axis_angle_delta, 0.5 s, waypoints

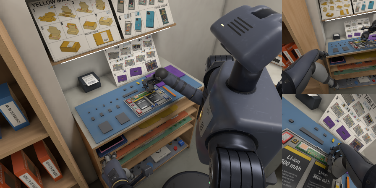R 412 -447 22, 1 0 -100, 72 -70 1, 0, tips 18 41 105, 21 51 106, 6 44 63, -10 41 57, -21 41 52. L 390 145 145, -3 -56 -83, -84 46 -28, 96, tips 15 12 123, 21 -106 124, 4 -106 125, -13 -107 122, -28 -104 102. Camera 219 468 817, 20 -73 -66, -97 -23 -4

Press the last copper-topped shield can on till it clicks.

right position: -1.4 -0.8 1.0; rotation: 0.00 0.05 1.00 14.6; gripper: 0.7; thumb: 0.0 -1.0 0.3; index: -0.3 1.2 0.2; middle: 0.0 0.0 1.0; ring: 0.0 -0.1 0.6; little: 0.0 -0.1 0.5
left position: 0.1 -0.1 0.0; rotation: 0.24 0.42 0.88 0.2
